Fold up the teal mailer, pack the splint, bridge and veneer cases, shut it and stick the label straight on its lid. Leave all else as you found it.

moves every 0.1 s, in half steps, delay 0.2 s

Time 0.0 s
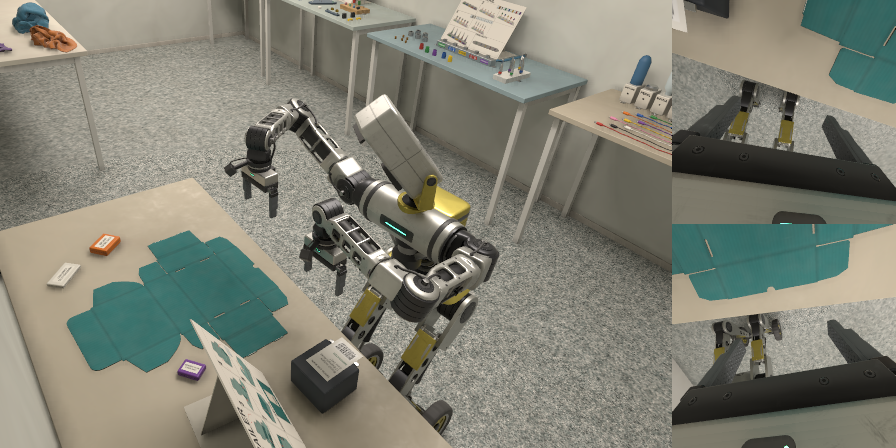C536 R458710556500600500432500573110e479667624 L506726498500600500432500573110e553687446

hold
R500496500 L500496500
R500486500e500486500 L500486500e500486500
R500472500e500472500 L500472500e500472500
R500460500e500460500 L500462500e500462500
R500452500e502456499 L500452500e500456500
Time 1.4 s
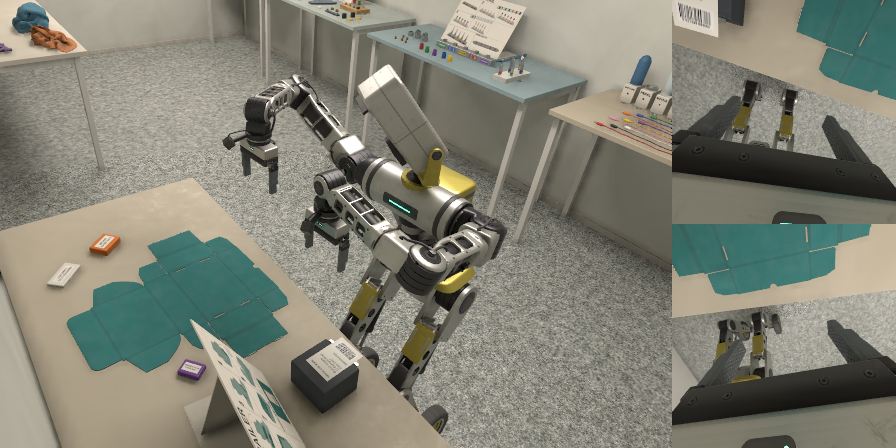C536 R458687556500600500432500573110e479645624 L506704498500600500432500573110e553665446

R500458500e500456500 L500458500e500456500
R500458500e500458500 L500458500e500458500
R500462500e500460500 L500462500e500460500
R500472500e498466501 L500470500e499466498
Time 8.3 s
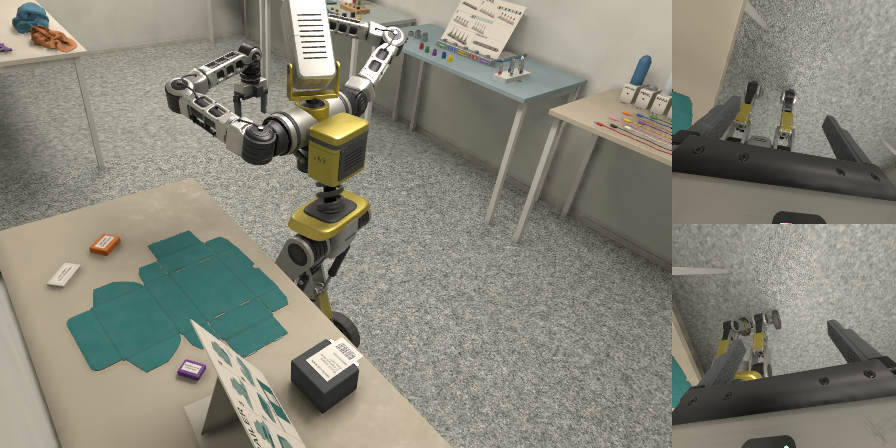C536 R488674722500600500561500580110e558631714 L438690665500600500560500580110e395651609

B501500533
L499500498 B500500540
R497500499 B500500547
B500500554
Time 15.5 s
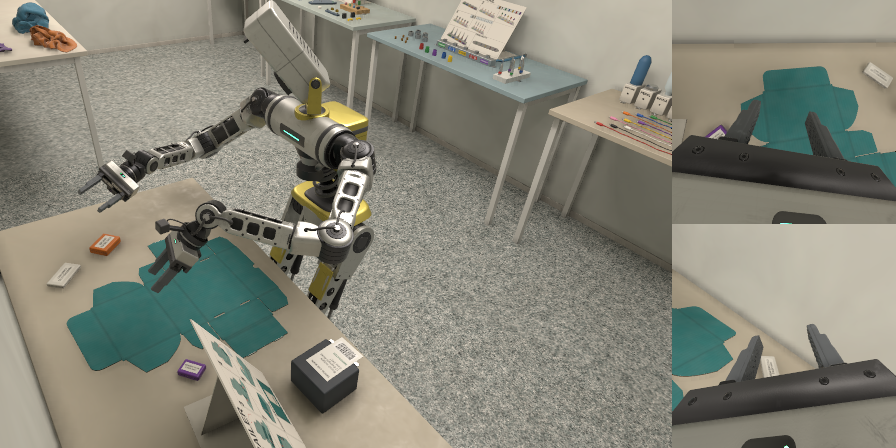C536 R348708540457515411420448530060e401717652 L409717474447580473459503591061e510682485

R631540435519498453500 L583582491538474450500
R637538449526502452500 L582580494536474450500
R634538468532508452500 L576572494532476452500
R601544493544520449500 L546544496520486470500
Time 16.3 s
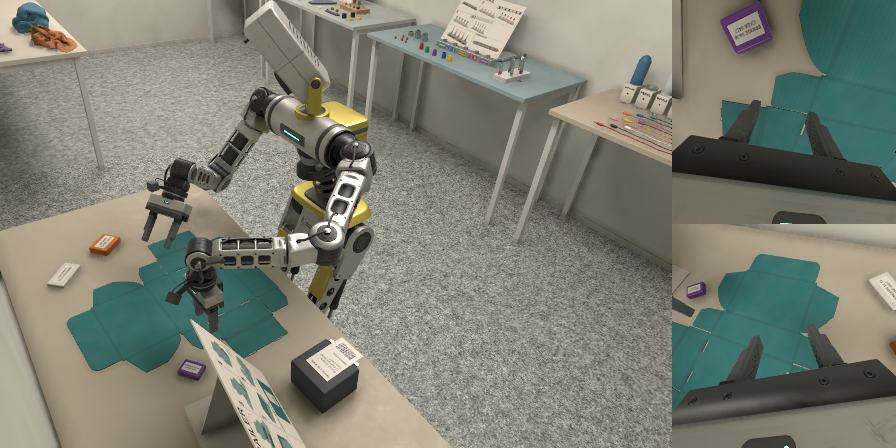C536 R389728527476580445410503544060e414724617 L434741472500600500436500577061e505685487

R462552538561544459500
R468542533551540466500
R481526521533524480500
R493510509512508493500
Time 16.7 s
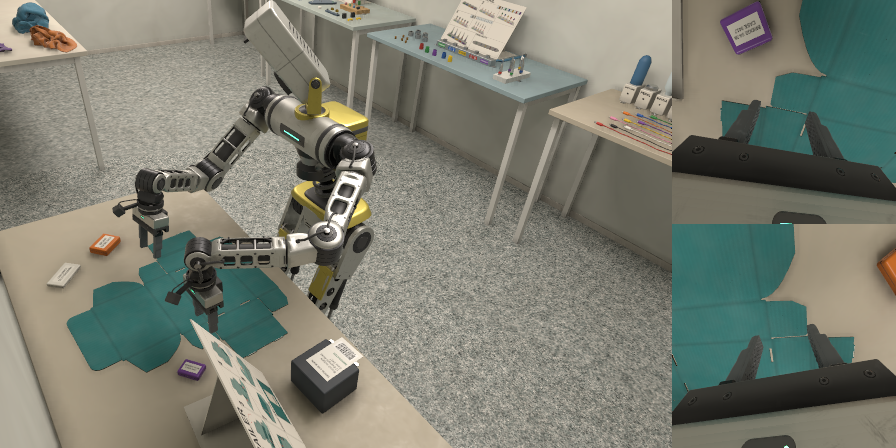C536 R381739535493599488429503571060e411714604 L434741472500600500436500577061e505685487

hold
hold
hold
hold
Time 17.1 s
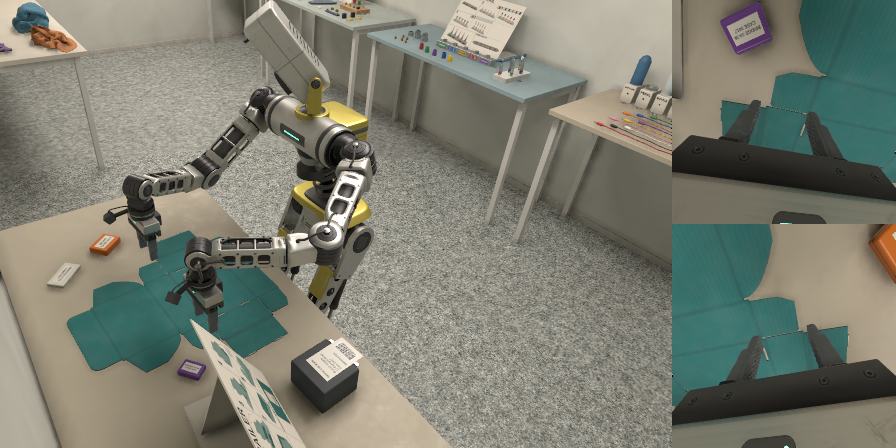C536 R380741536499600498435501576060e410709599 L434741472500600500436500577061e505685487

R498530501499502498500 L498542501503500503500
R497556499498502494500 L496582502506500504500
R497564499498502494500 L498582501505500502500
R497552499 L497552499
R500542500499500498500 L500524500
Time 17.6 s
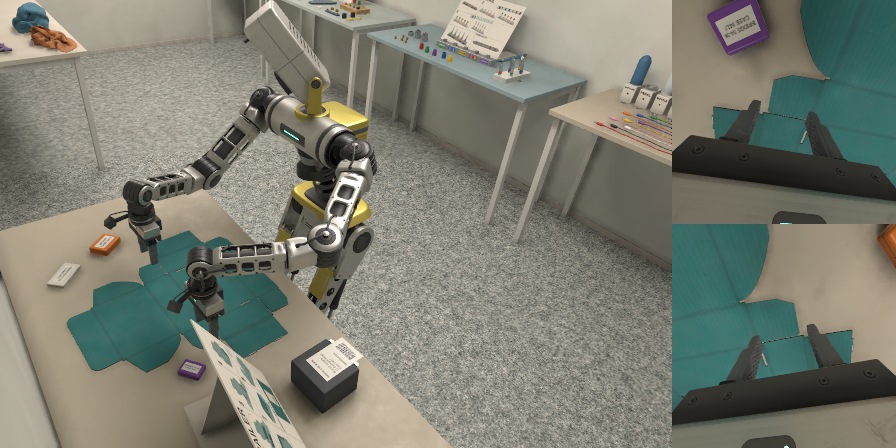C536 R379749536501600497435503576060e411711601 L434752472498600503436497576061e504691489

R500530500 Le501496497
R500518500
hold
hold
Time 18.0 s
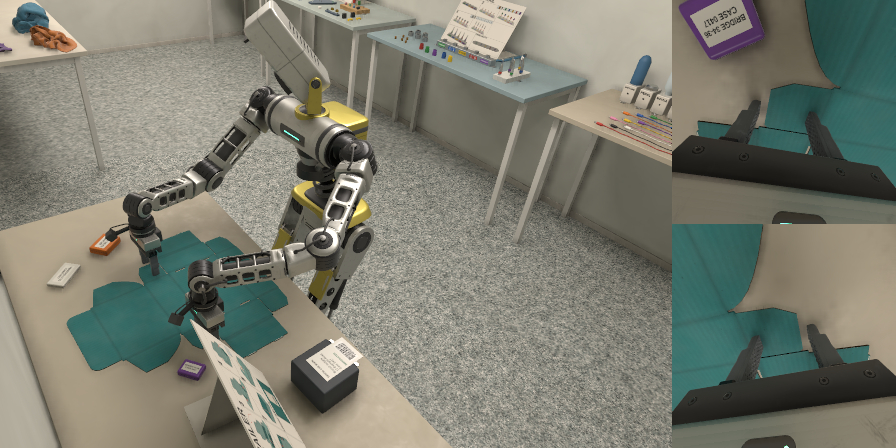C536 R379756536503600497436504576060e412712601 L433756472497600503436496576061e504692489

R507504491 L493502509502500499500
R513498484497500499500 L485496517503500501500
R513484484493500494500 L487482516506502504500
R508468492490500491500 L493466509509500507500
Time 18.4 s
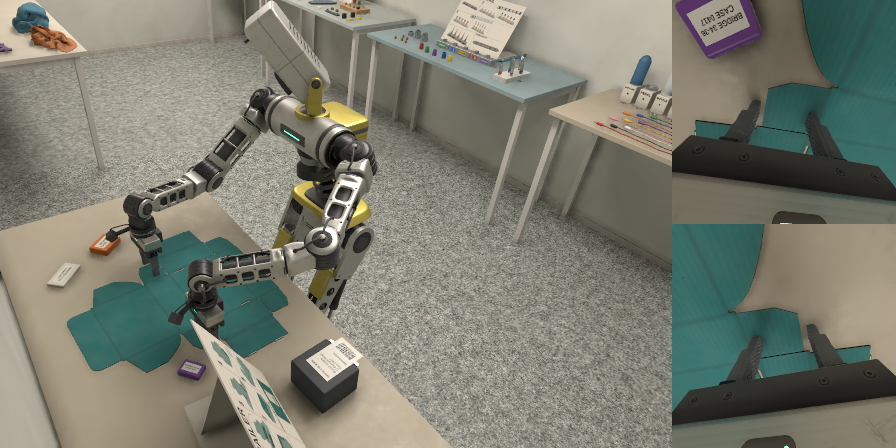C536 R380756535503600496436505576060e412712600 L432756474497600504436495576061e503692489

R509458490488500492500 L491458510510500509497
R509462490491500493500 L491464510510502509500
R500486500491500493500 L498488501510502509500
R491514510491500493500 L507514491508500510500
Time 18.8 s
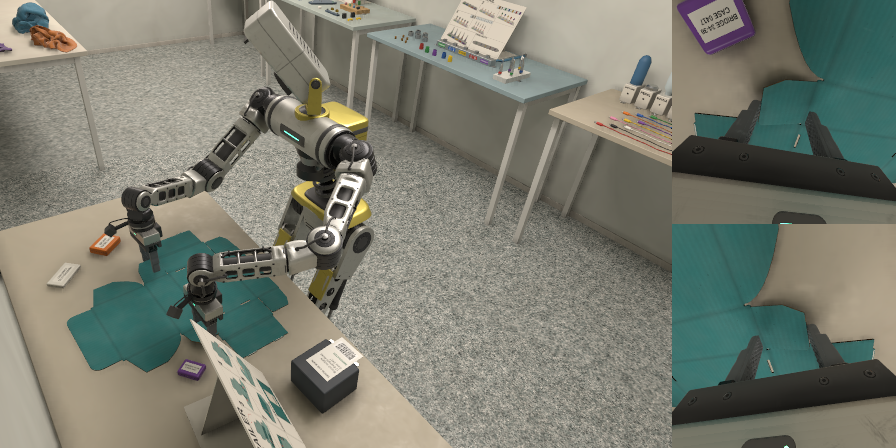C536 R381750534507599491437512576061e412712600 L432750474493599508436489576060e504690488

R489528511492500492500 L509528490508500508500
R497526503492500492500 L504528494507500506500
R505516496491500493500 L495516504509500507500
R506504493491500493500 L491500510510500509500
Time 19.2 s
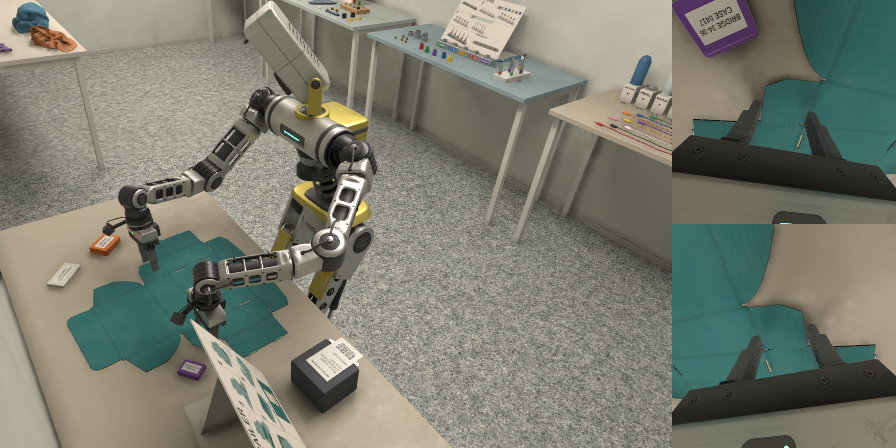C536 R380753535512598485437519575060e411714603 L432753473488598514437481575059e507691488

R504498494 L491478510511500511500
L487462516514500512500
R506498493 L476456530513500510500
R506498493 L464458543
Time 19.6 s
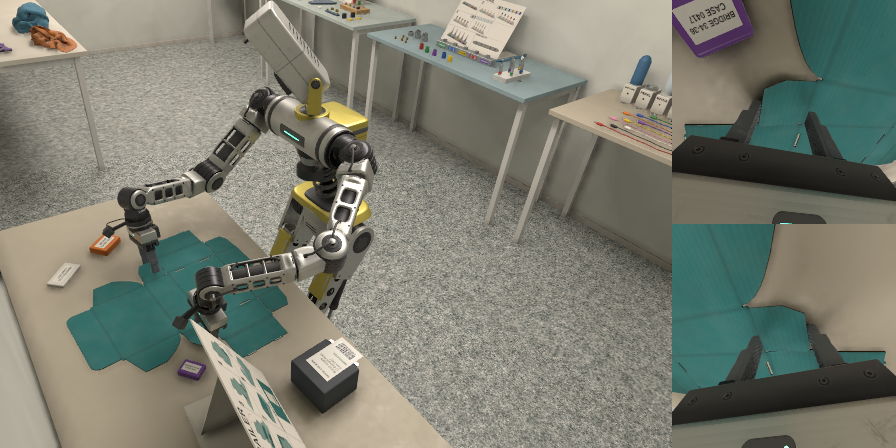C536 R380754535515597481438524575061e411715604 L431750474481596522438471573060e509692488

L452472557504502505500
L449490560e469498509
L450508558
R502496499497500499500 L455524553
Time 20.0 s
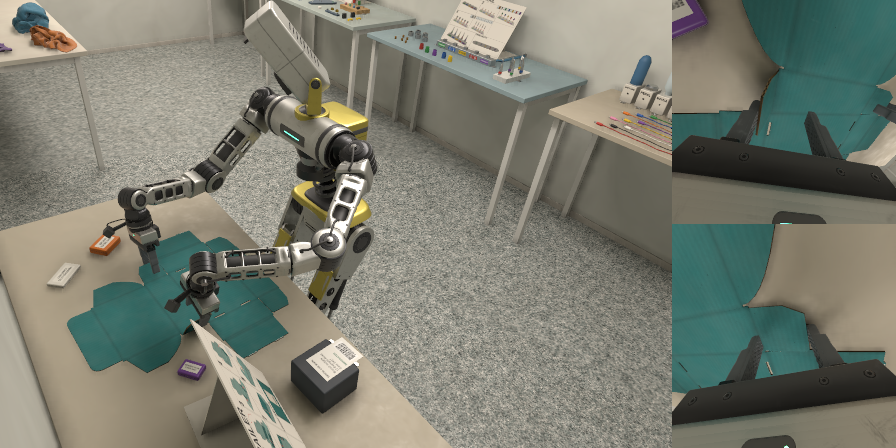C536 R381754534516597480438525574060e412715604 L423744485478594526440466572059e504691489

R505480496493500494500 L468538542
R509462490490500491500 L478542526
R519456477490500491500 L488528514
R530460464 L495514504
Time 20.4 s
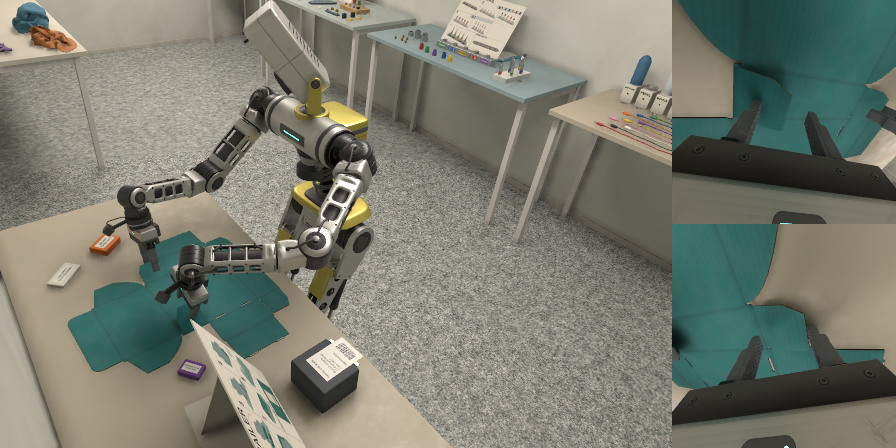C536 R382750533519595476439530573060e411715604 L415751494478594526440466572059e498695493

R544474449497498497500 L498510501
R551492440
R549510441
R545526447
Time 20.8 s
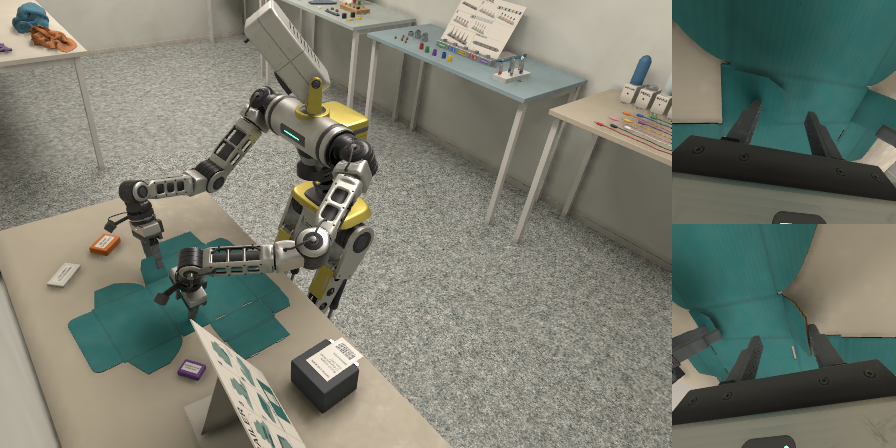C536 R389744525521594473439534572060e413712600 L415752494478594525440466572058e497695493

R535538459
R523540473
R510528487
hold
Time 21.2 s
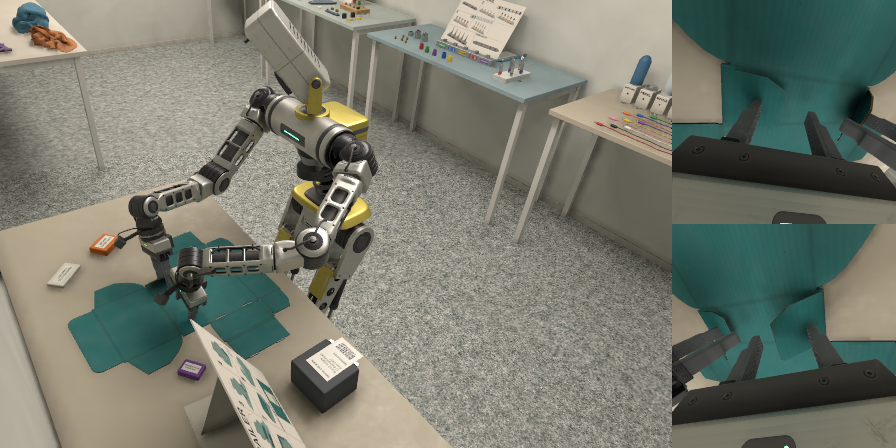C536 R398750515521594474439534572060e419710592 L415752494478594525440467572059e497695493

hold
hold
hold
R494460502 L503466497
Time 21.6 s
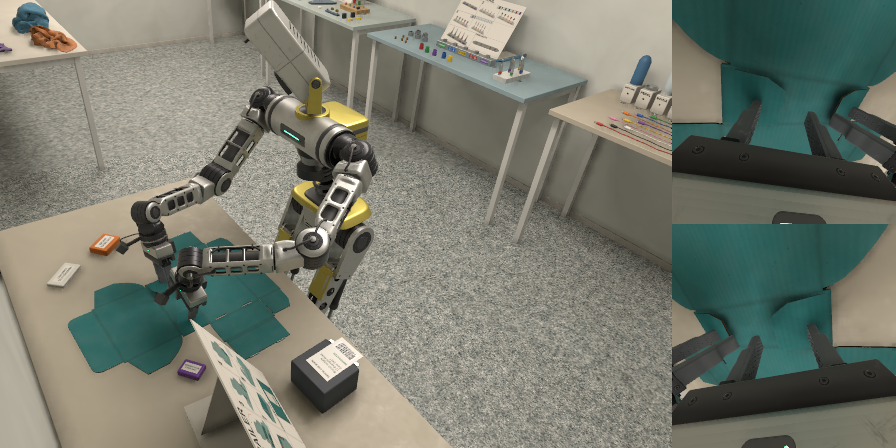C536 R398751514521594474439534572060e419710592 L415752494478594525440467572059e497695493

R490416508 L508422492
R485394517 L514392481
R486402530502500499500 L526400480499500498500e525454477
R505444559508502503500e483514527 L560444494495500493500e552470474
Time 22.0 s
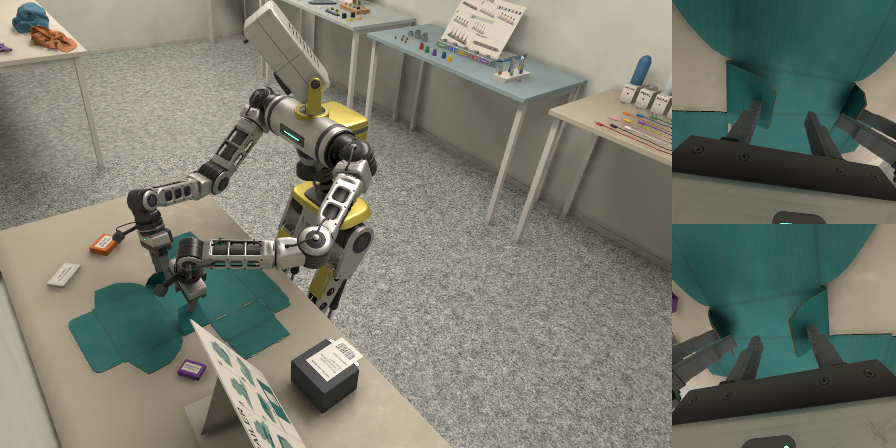C536 R396737516521594473439534572060e417708592 L416738492478594526440466572059e499690490

R528490592513500510500e480548562 L597490514489500489500
R541514609516500513500e460550592 L616512523486500486500
R543516612517500515500e437524604 L618514524485500485500
R543518614518498512500e434502606 L618516524485500485500
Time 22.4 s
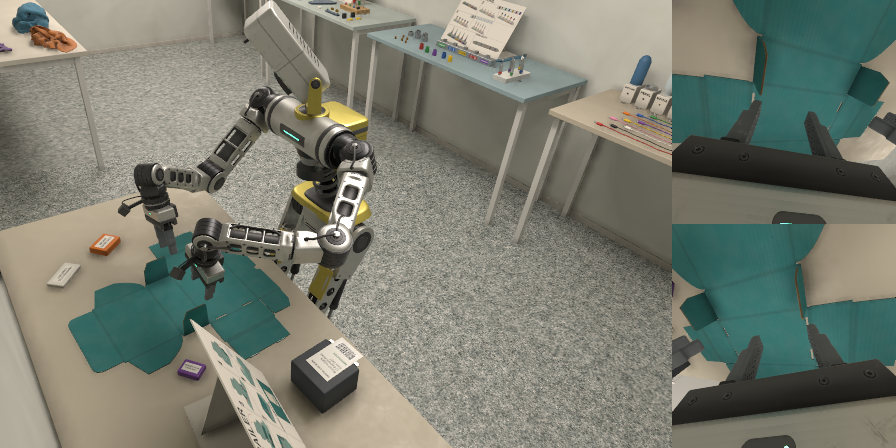C536 R400731533515597480438525574060e411714603 L434732493484597518438475574059e515686485

R545520613519498509500e441490598 L617514525485500485500
R545522609517500510500e456488586 L615518526486500486500
R547530602515500509500e468492578 L607528529488500488500
R554550584510500504500e478492572 L592548538492502492500
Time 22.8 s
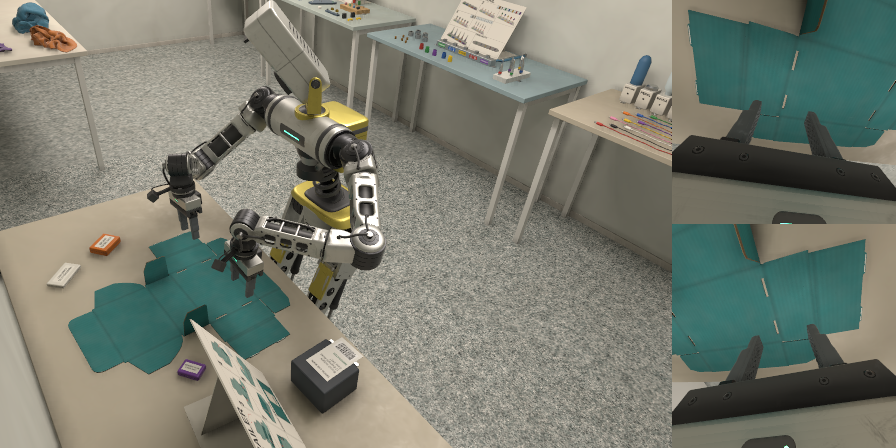C536 R408734554506599491436511576060e401714620 L456734498492599508436489576059e529685483

R557566563e485492563 L570564544
R539548536e492494538 L539546531499500498500
L514516512
hold
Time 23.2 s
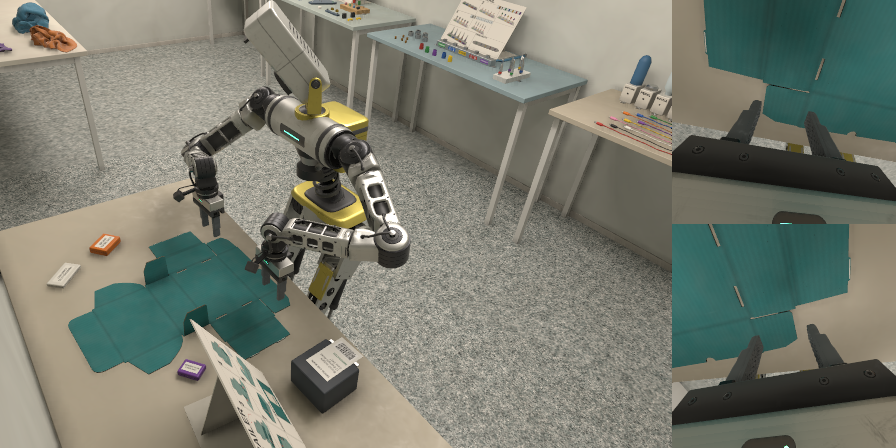C536 R420745571502600496436504577060e396712637 L474745506497600503436496577059e545684486

R500500500
R502506499 L502506499
R507534497e497496503 L507534495502500499500
R511560495e500498504 L512562493
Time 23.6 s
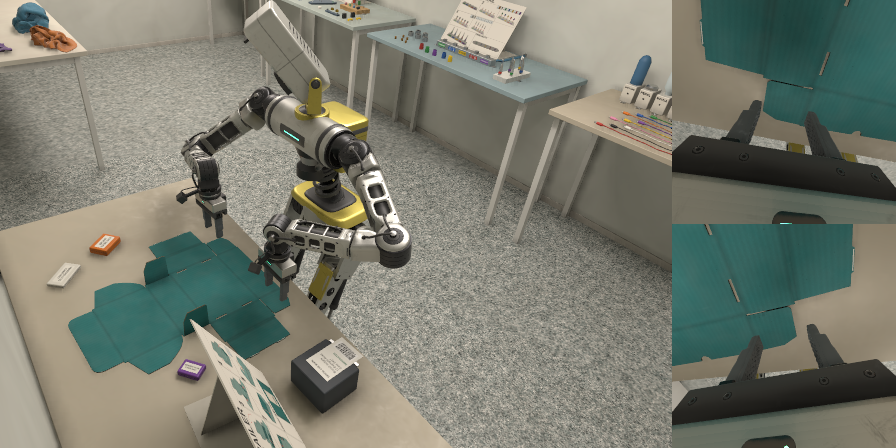C536 R420745571503600496436505577060e396712637 L474745506497600503436496577059e545684486

R507558495 L508560494
R504542498 L504542498
R500522500500500500500 L501520502
L500510500
